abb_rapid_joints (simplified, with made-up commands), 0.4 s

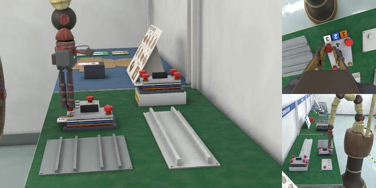R joints -2 14 51 106 0 7 -165, 413 16 903, 1 0 -100, 22 98 0, 29. Torso joints 383. Base. Camera 469 -1563 1277, 12 97 -22, 99 -12 -2
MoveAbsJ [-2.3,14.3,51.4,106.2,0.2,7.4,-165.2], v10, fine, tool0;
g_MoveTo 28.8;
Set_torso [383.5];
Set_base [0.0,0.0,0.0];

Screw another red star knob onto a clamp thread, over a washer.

MoveAbsJ [-2.3,15.3,51.8,105.3,0.3,6.8,-165.3], v20, fine, tool0;
g_MoveTo 20.9;
Set_base [0.1,0.0,0.0];
